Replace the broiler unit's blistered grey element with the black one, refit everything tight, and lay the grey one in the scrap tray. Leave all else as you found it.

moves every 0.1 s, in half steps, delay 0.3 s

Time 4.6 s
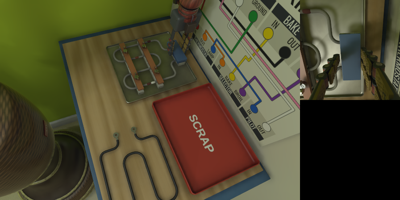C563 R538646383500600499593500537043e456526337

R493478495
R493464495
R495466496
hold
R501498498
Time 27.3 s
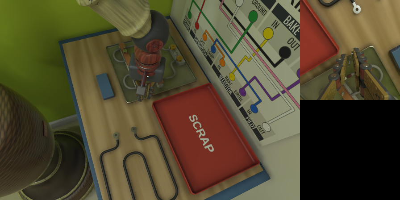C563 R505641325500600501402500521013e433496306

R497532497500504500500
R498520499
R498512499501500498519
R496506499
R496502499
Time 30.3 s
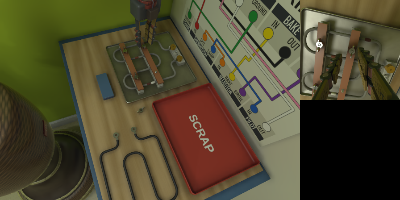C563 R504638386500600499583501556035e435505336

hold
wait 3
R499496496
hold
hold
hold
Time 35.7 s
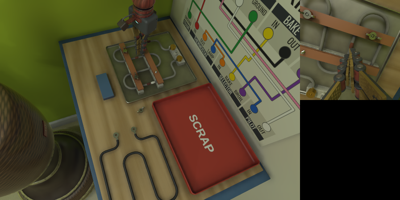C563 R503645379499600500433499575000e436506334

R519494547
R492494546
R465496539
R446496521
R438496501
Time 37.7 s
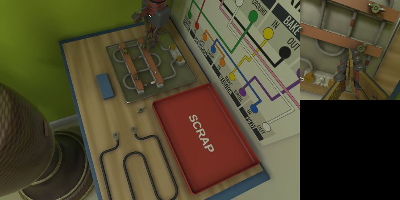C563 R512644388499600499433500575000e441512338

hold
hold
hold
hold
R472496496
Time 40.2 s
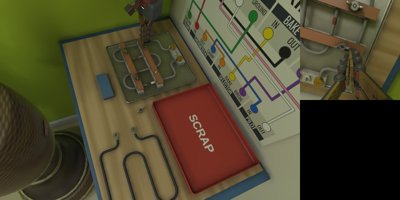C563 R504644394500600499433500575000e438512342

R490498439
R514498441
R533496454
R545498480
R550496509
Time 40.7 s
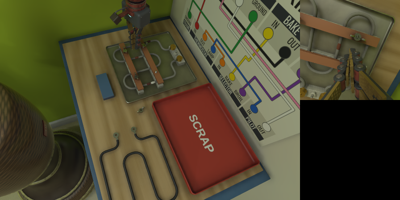C563 R496644382500600500433500575000e432505336

R551496531
R547494540
R531496545
R518492545
R505482527
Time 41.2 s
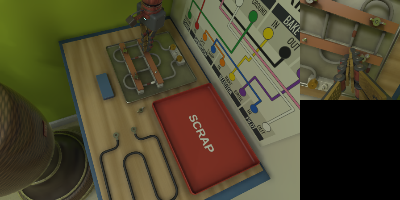C563 R509644383499600500433500575000e439509335

R499472508
R489468496
R478476490501500498533
R459486483500500500500
R450492478
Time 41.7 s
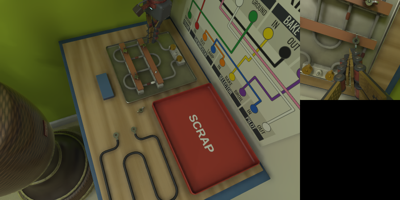C563 R513640390500600500433500575000e441512340

R464496483
R484498490
hold
R501498498
hold
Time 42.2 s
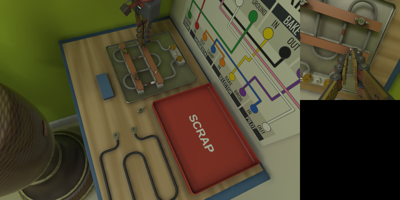C563 R503638387500600500433500575013e435506337

hold
hold
hold
R498508499
R498518499
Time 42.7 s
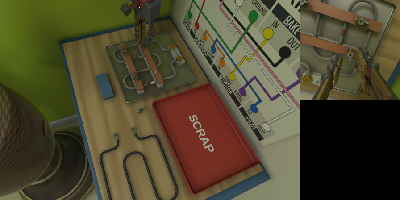C563 R504638387500600500433500575033e435506337

R497522497
R499518497501500498476
R497512497
R497506497
hold
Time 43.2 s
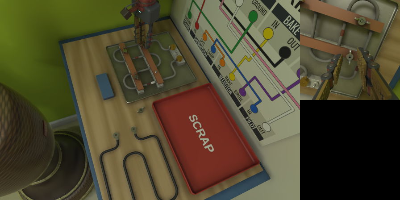C563 R504642387500600500433500575033e436508338

R499498497502494501500
R499496497500456500500
R498496499500416500500
R498496499500398500500
R496496499500394500500
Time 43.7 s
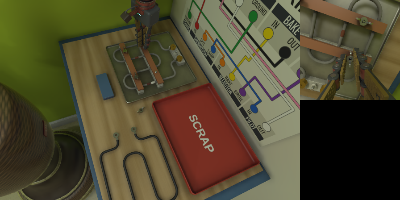C563 R504644387500600500429500571014e436509338

R496496499500392500500
R496496499500392500500
R496496499500392500500
R496496499498394499500
R497496497498394499500
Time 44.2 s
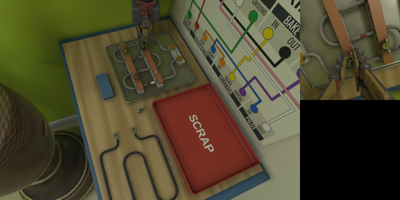C563 R504644387500600500401500483013e436509338

R497496497500392500500
R497496497500392500500
R497496497500402500500
R497494497500438500500
R497492497
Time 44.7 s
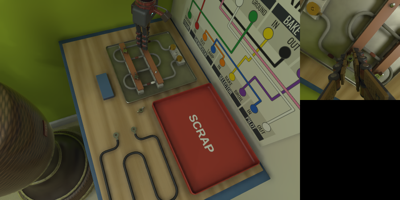C563 R504644387500600500461500408013e436509338

hold
R497494497499500502500
hold
hold
R497486497
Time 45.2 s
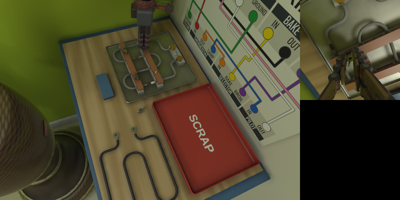C563 R504644387500600500497500400013e436508338

R495476496500506500500
R479468488500530500500
R458470481500558500500
R443480476500578500500
R435490473500588500500
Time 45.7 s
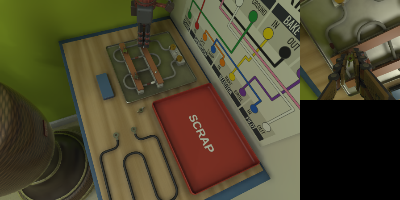C563 R503641387500600500493500400013e435507337

R432496472500592500500
R430498471502594501500
R430498471501594503500
R430500469499592502500
R432502470499592502500
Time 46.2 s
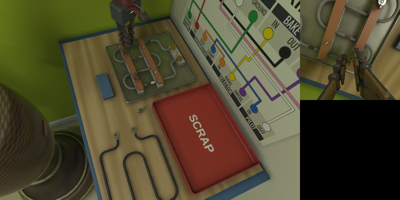C563 R485638380501600500420501440013e423497331

R432508472501592503500
R433516472501588503500
R437526474499580502500
R454540480500558500500
R471548486500536500500
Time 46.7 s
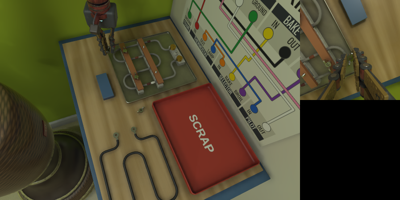C563 R468640373500600500401500513013e415492327

R486544493500518500500
R495532496
R497520497502500501500
R499512497502500501519
R499506497
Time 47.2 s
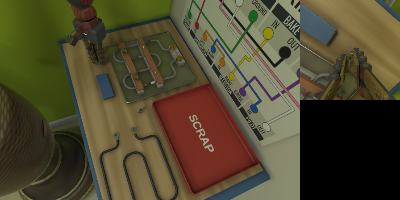C563 R459651370500600499414501550013e414495329

R499502497
R499500497
hold
hold
hold
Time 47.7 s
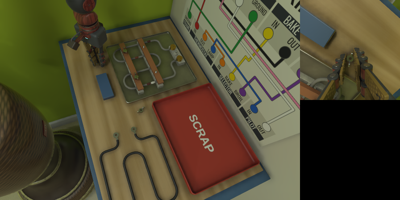C563 R459654370500600500414500550018e417497331

hold
hold
R497474497
R499452497500504500500
R506440494501528498500
R517444487500558500500
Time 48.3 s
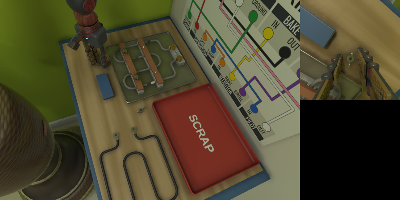C563 R459655369500600500413500550032e417497331

R535452479500578500500
R551462471500588500500
R556474467500592500500
R559484464500594500500
R559490464500594500500
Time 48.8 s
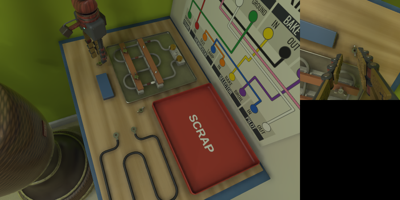C563 R465641366500600500445500583032e413490323

R559492464500594500500
R558494463500594500500
R559496464501592498500
R560496462501586498500
R557498465498578499500
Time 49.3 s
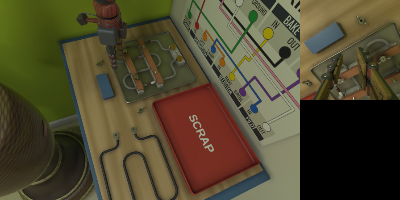C563 R479638358499600500521500598032e419491320

R545500474498556499500
R528504482501534498500
R510502489501516498500
R502498494
hold
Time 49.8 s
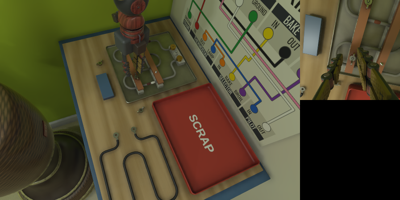C563 R496638349499600500583501556032e428495317

R501496498
hold
hold
R499508497
R499518496
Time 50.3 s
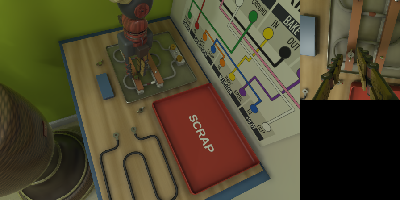C563 R497639349500600500585500553032e429495317

R499524496500502500500
R501520498500502500475
R498514499
R498506499
R499500497
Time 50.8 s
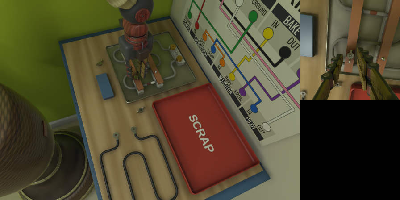C563 R497642348500600500585500552032e431497318

R499498497501492498500
R499496497501450498500
R499496497500408500500
R499496497500388500500
R499496497500384500500
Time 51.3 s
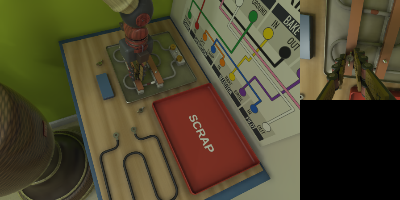C563 R497645348500600500584500554014e432499318

R499496497500382500500
R499496497500382500500
R499496497500384500500
R499496497500392500500
R499496497500432500500
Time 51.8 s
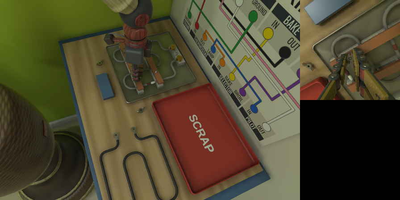C563 R497645348500600500502500600013e432499318

R499496497500474500500
hold
hold
R499496497500500500510
R499496497500500500508
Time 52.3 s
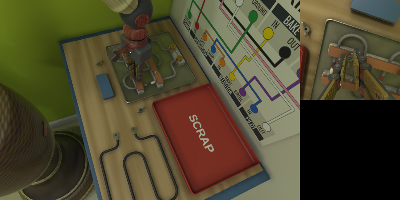C563 R497645348500600500434500575013e432499318

hold
hold
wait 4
R499494497
R497476497
R497458501500500500479
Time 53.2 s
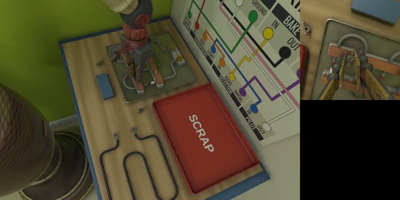C563 R497645348500600500433500575020e432499318

R491466525
R486490546
R489502536
R495504513
R497516497
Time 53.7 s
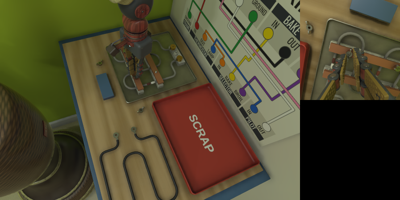C563 R497639351500600500433500575011e429496318

R494526492
R479520480
R466504465
R467496448
R483494439
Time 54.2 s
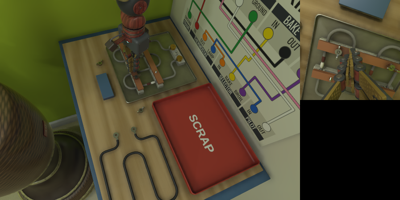C563 R495644355500600500433500575000e430498321

R508496441
R532498452
R544500477
R551496505
R552494527
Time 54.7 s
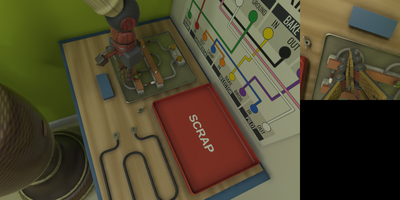C563 R490644343500600500433500575000e427495315

R548496538
R533496546
R517496546
R490496545
R465496539
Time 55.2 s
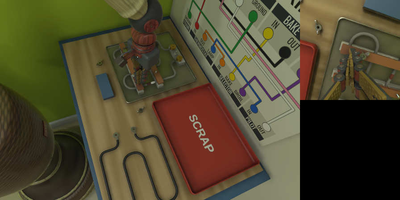C563 R504644345499600500433500575000e435500317

R446496521
R438496501
R440498477
R453496460
R469496444
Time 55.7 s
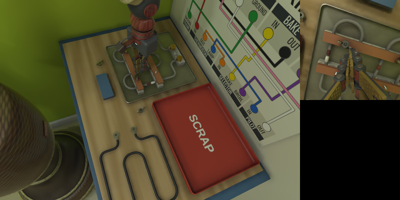C563 R500644356500600499433501575000e433500322

R488496438
R512498443
R531498454
R543498479
R550496507
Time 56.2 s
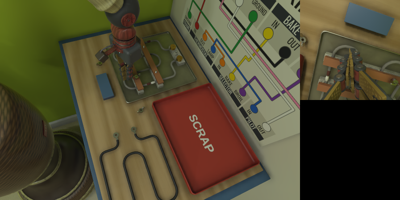C563 R489644345500600500433500575000e427495316

R552494527
R548496538
R533496546
R517496548
R488494545
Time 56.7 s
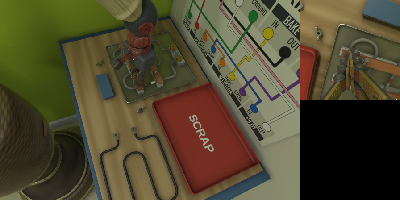C563 R501644343499600500433500575000e433499315

R468496537
R471496522
R487496506
hold
hold
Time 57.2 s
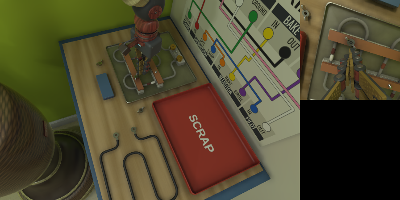C563 R503644355500600499433500575000e435501322

R472498494
R446496491
R438496476
R452494462
R470498447
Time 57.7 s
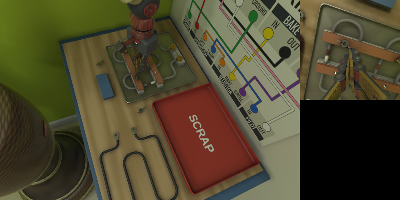C563 R500644356500600500433500575000e433500322

R490498439
R512498441
R532496452
R545496480
R552496510
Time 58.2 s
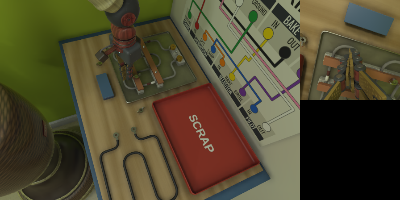C563 R489644345500600500433500575000e427495316

R551496531
R547496540
R533496546
R515496548
R487496544
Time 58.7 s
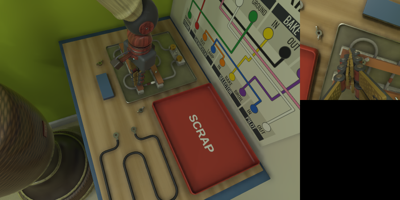C563 R501644343499600500433500575000e433499316

R462496535
R445496519
R439496500
R441498475
R455496459
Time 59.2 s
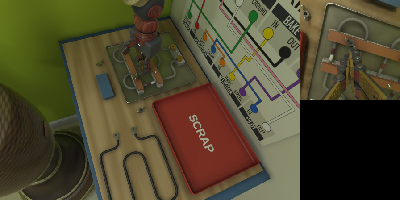C563 R503644355500600499433500575000e434501321

R471498445
R490498439
R514498443
R533496454
R545496480
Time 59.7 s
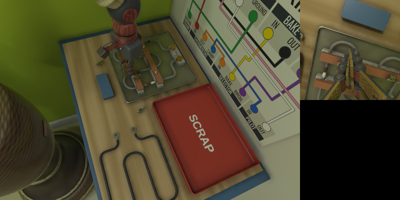C563 R490644348500600500433500575000e427496318

R552496510
R551496531
R545496541
R531496545
R518492545
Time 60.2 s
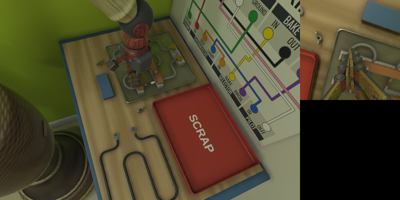C563 R498644341499600500433499575000e432498314

R506482530
R499472508
R489470494
R479476488503500499533
R460486482
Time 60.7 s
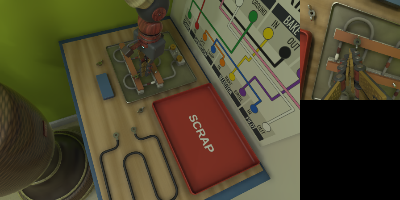C563 R506642352500600499433500575000e435500320

R450492480500500500500
R461498484
hold
hold
R501498498
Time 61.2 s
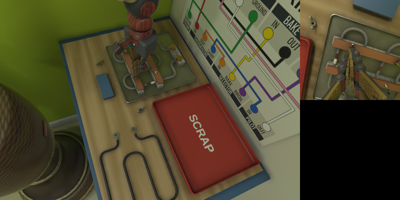C563 R499638349500600500433500575000e429496317

hold
hold
hold
hold
hold
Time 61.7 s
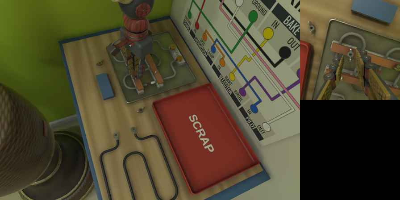C563 R497638348500600500433500575031e428495317

R498508499
R498518499
R496522499
R499518497500500500476
R499512497
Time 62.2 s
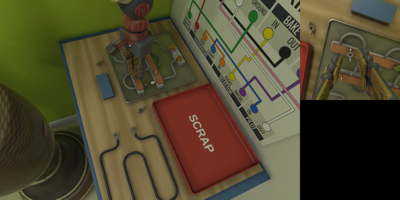C563 R497639348500600500433500575033e429496317

R499506497
R497502497
R497498497500494500500
R499496497500456500500
R499496497500416500500
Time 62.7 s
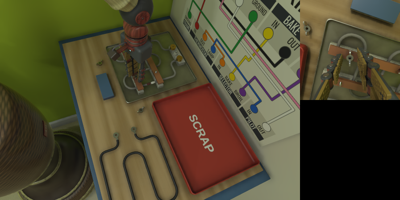C563 R497644349500600500433500575033e431498318

R499498497500398500500
R496498499500394500500
R496498499500394500500
R496498499500394500500
R496498499500392500500
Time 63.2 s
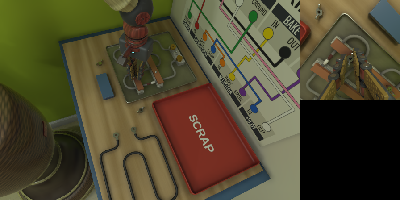C563 R497644348500600500405500532014e431498318

R496498499500392500500
R496498499500394500500
R496498499500394500500
R497498497500394500500
R497498497500402500500
